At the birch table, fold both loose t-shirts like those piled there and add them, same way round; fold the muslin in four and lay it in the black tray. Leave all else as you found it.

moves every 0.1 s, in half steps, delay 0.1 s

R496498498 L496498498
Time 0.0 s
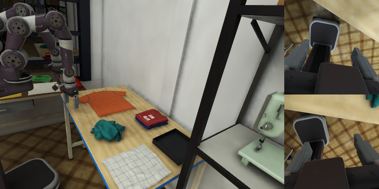C524 R402638489500600500581500442094e391512484 L360623538499600500581501442094e323507530

B504499497
B513497489
B525494479
B536490469
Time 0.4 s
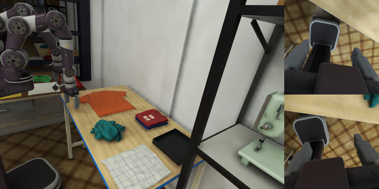C524 R404637488501600500580500440094e393512484 L363622539499600500580501440094e326507531

R507502508 B546487461
L506502505 B553486456
B556485453
B557484451
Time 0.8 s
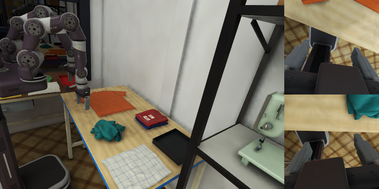C524 R423638490500600500572500431094e409512486 L389623544499600500572501431094e348507540

B556484452
B551485456
B543488463
B534491471
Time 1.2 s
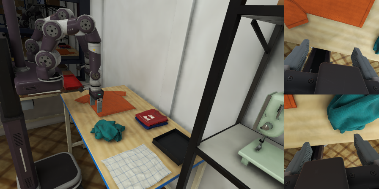C524 R444638487500600500561500421094e429512485 L418623546498600500561501421094e377507547

B524494480
B512497490
hold
hold
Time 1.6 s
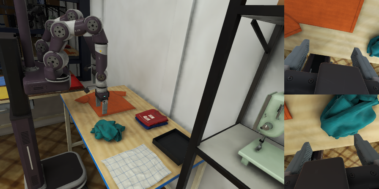C524 R451638485500600500557500418094e438512483 L428623545498600500557501418094e390507549

hold
hold
hold
hold
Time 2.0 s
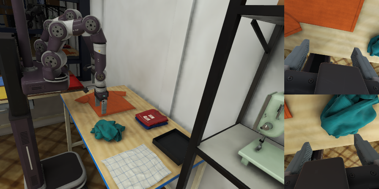C524 R450638485500600500557500418094e439512483 L427623545499600500557501418094e390507549

hold
hold
hold
R496498503500498500500 L494500504500502500500
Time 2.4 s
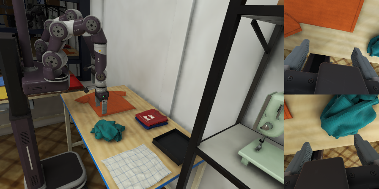C524 R450638485500600500557500418094e439512483 L427623545499600500557501418094e390507549

R497498507500494500496 L492500507500506500497
R495498515500488500500e484502510 L483502512500512500500e501498503
R492500523500482500496e482504516 L476504517500518500495e495492511
R487500527500478500500e489504519 L469506523501522498500e491494514
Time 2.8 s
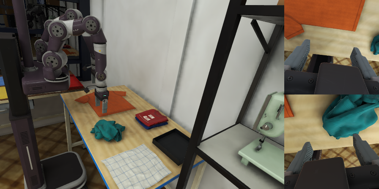C524 R450638487500600500563500422086e437512485 L425624547498600500551501414086e390507550

R488500530500474500495e493502523 L466508526501526498496e490494515
R489502532500472500500 L465510528500530500500e494496517
R491504533500470500496 L465514528500530500496e496500518
R492504531501470498500e499504515 L465518528500528500500e497504516
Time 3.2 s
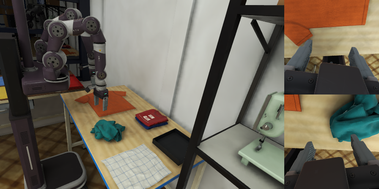C524 R448639494500600500577500437077e435513490 L418626553499600500532500405078e388506553

R490506531501470498495e492508523 L463518527500530500496e500504509
R487506532500470500500 L464520525502530501500
R487508532500472500495 L464522525500530500496
R491510529500472500500 L466522526501530498500
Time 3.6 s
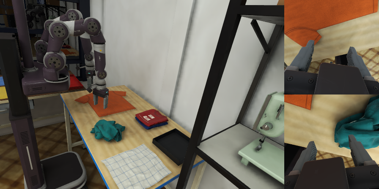C524 R446640501500600500590500456067e434514495 L411631559499600500510500400070e388507557

R491510529500470500496 L466524524501530498496
R489510528502470501500 L467526522500528500500
R489512528502470501495 L467528522502528501496
R492514527500472500500 L467528522502530501500
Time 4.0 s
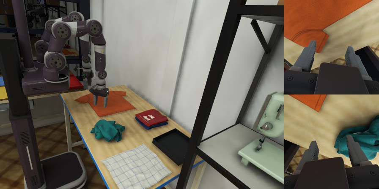C524 R445643507500600500598500478058e434517501 L404636564500600500487500401062e390510562

R492514527501472498495 L466528521500530500495
R492514527501470498500 L470528521501530498500
R490516526500470500496 L470528521501530498496
R491516524500472500500 L468530520502528501500
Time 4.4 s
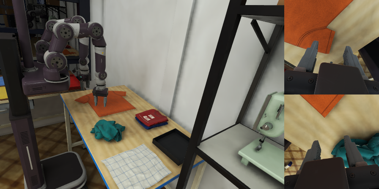C524 R443647514500600500600500501049e434520507 L397644569500600499464500407053e391516567

R492516525500472500495 L469532519502528501496
R493518523502470501500 L471530519503530499500
R493522523502470501500 L471532519501530498497
R492528523500472500500 L472536518500530500500
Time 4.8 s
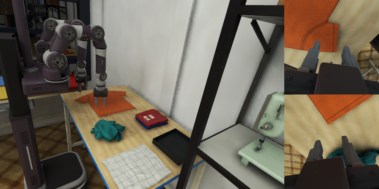C524 R442651519500600500597500523044e434524513 L390651573500600500444500417046e388523572

R492536523501470498495 L471540515502530501497
R493542519503470499500 L471544515502528501500
R494546517500472500500 L473544514500528500500
R495544515500476500500 L479540512501524498500
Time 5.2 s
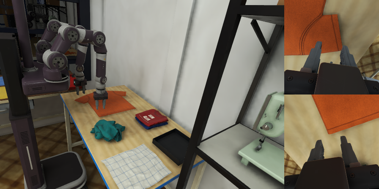C524 R441660524500600500589500545039e435532518 L384661577500600499427499432043e389532579

R496536514501482498497 L482532509503520499497
R497522507503488499500 L485522504502514501500
R496512503502492501500 L490512502500508500500
R497506501500496500500e474514476 Le373506437
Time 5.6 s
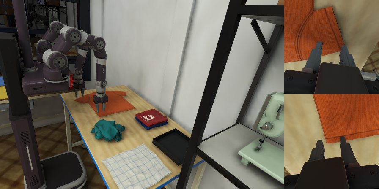C524 R440667527500600500583500556036e434540521 L381667579500600499418500443040e389540583

Re465508470 Le373502431
Le374500429
Le373500431
Le373500431
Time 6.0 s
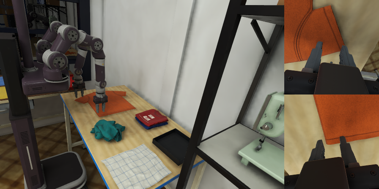C524 R440668527500600500582500557036e431542519 L381668579500600499418500443040e389541584

Le373500431
Le373500431
Le373500431
Le373500431
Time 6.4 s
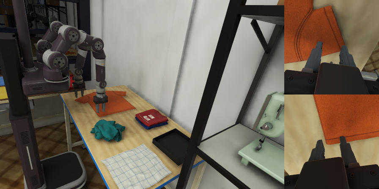C524 R440668527500600500582500557036e432542519 L381668579500600499418500443040e389541584

Le375500432
Le375502432
Le375502432
Le375502432
R498496499 Le375502432
Le375502432
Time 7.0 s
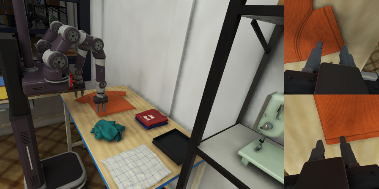C524 R440668527500600500582500557036e432542519 L381668579500600499418500443040e389541584

Le375502432
Le375502432
Le375502432
Le375502432
Le375502432
Le375502432
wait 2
R500510500 L498510499
R499520502500500500497 L498520499
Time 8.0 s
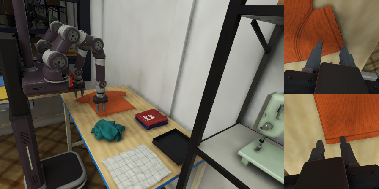C524 R440668527500600500582500557036e432542519 L381668579500600499418500443040e389541584

R501524503 L498524499
R501522503 L498524499
R501522503 L496522498
R499522502 L497520496
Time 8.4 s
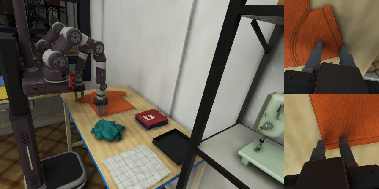C524 R440673528500600500582501557033e433547520 L381674579500600499418499443040e390546584

R499512502 L499512497
R498502499501500498497
R498500499500500500496
R498500499500500500500
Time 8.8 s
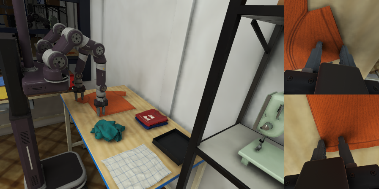C524 R441676529500600500582500557029e433550521 L381676579500600499418500443040e391550585

R499500497500500500503
hold
hold
R498504499 L500504500
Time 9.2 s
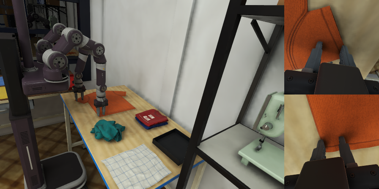C524 R441676528500600500582500557032e433550521 L381676579500600499418500443040e391549585

R498508499 L500508500
R498508499
L500506500
hold
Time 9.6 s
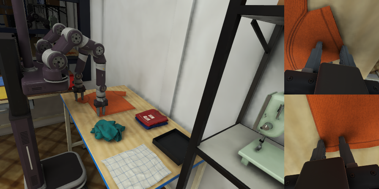C524 R441676529500600500582499557032e433550521 L381676579500600499418499443040e391550585

hold
R498512499 L500510500
R498514499 L500512500
L500512500
hold
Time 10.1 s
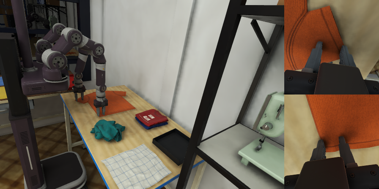C524 R441676529501600501582499557032e433550521 L381676579500600499418499443040e391550585

R502500501500500500500 L502502501500500500500
hold
L502504501500500500500
L500502500
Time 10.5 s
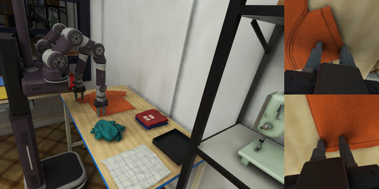C524 R441676529501600501582499557032e433550521 L381676579499600499418499443040e391550585

hold
hold
R500504500 L498504499
R500506500500500500495 L500506500500500500494
Re496510498
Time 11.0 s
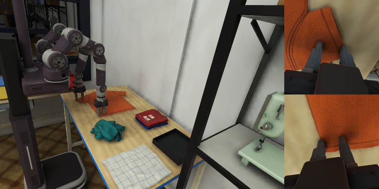C524 R441676529501600501582499557032e433550521 L381676579499600499418499443040e391550585

R500506500500500500496 L501506503500500500494
R501506503 L503506504
R500506500499500502495 L503506504500500500495
R502506501 L505506504
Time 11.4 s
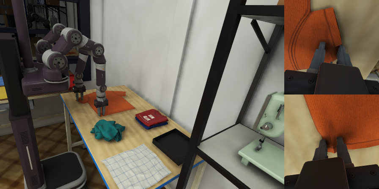C524 R441676529501600501582498557024e433550520 L381676579499600499418499443028e391550585

R502506501499500502496 L503506504500500500495
L505506504
R502506501500500500496 L504506502501500498494
L505506504
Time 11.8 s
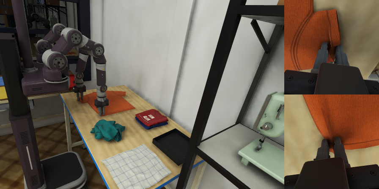C524 R442676529501600501582499557015e433550520 L382676580499600498417498444019e391550585

R502506501500500500497 L505506504500500500495
R503506504
R503506504499500502497 L505506503502500501497
L505506504
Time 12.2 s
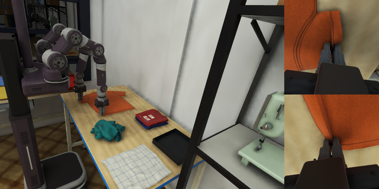C524 R442676530501600501582499557008e433550520 L383676580499600499417499444009e391549586

L505506504
hold
R504506502
R504506502500500500490
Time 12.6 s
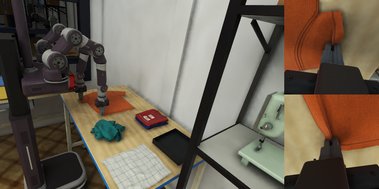C524 R443676530500600501582499557005e433550520 L383676581499600499417499444004e391549585

L502506501
Re489510495
hold
hold
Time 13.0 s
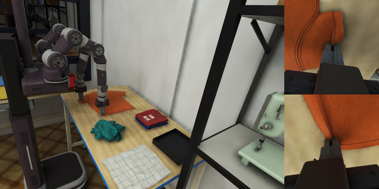C524 R443676530500600501582499557004e433550520 L383676581499600499417499444004e391549585

hold
hold
hold
hold
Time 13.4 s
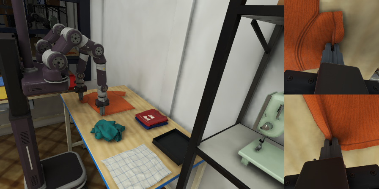C524 R443676530500600501582499557004e433551520 L383676581499600499417499444004e391549585

hold
hold
hold
hold
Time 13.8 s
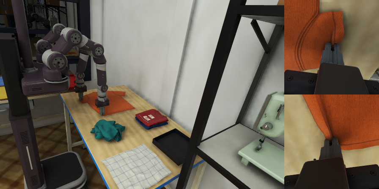C524 R443676530500600501582499557004e433551520 L383676581499600499417499444004e391549585

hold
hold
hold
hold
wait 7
